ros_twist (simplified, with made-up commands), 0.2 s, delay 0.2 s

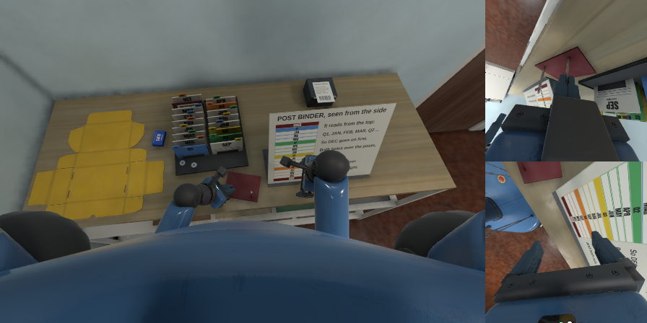R 331 -197 163, 21 2 -98, 97 -16 20, 94. L 323 48 68, 33 -47 -82, 81 58 0, 5. Base. Head 0 66. Camera 90 0 845, 41 0 -91, 0 -100 0

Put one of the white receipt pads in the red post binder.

right_twist: {linear: {x: 0.000, y: 0.000, z: 0.000}, angular: {x: 0.00, y: 0.00, z: 0.00}}
right_gripper: {position: 0.094}
left_twist: {linear: {x: 0.000, y: 0.000, z: 0.000}, angular: {x: 0.00, y: 0.00, z: 0.00}}
left_gripper: {position: 0.030}
cmd_vel: {linear: {x: 0.000, y: 0.000}, angular: {z: 0.00}}
head: {pan: 0.00, tilt: 0.00}
